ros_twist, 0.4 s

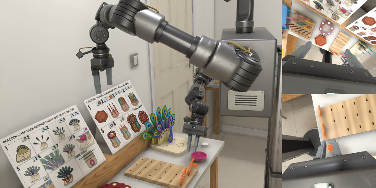R 270 -142 854, 13 50 -86, 97 -26 -1, 20. L 584 113 1245, 0 0 -100, 0 -100 0, 110. Base. Camera 100 1225 1571, 27 -92 -29, -96 -27 -6

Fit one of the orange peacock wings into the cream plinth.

right_twist: {linear: {x: -0.022, y: 0.032, z: -0.012}, angular: {x: 0.06, y: -0.02, z: 0.00}}
right_gripper: {position: 0.020}
left_twist: {linear: {x: 0.000, y: 0.000, z: 0.000}, angular: {x: 0.00, y: 0.00, z: 0.00}}
left_gripper: {position: 0.110}
cmd_vel: {linear: {x: 0.000, y: 0.000}, angular: {z: 0.000}}
